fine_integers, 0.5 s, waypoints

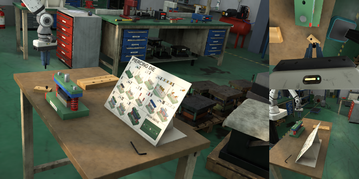R 522 29 180, 1 0 -100, -95 -32 -1, 12. Base. Camera 224 -1428 652, 47 80 -37, 88 -46 11
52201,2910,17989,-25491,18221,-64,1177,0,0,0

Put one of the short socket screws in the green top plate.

57329,-7132,20649,-26849,16256,-53,0,-11,-1,1
